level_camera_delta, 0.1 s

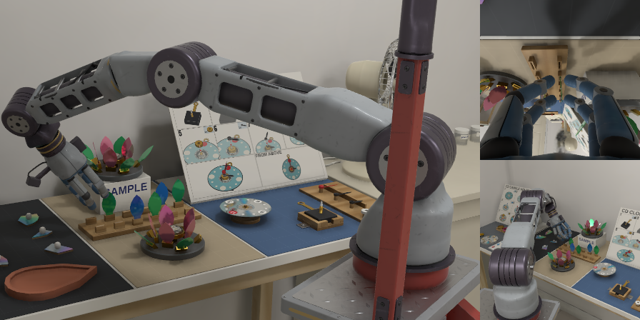R -295 618 1637, 48 82 32, -56 0 83, 13, tips 18 -15 146, 18 14 146, -18 14 146, -18 -14 146. Base. Camera 1516, 1 30 95, 100 -4 0

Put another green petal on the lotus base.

R503508503498500499500t500501500i500500500m500500500r500500500 B500500500
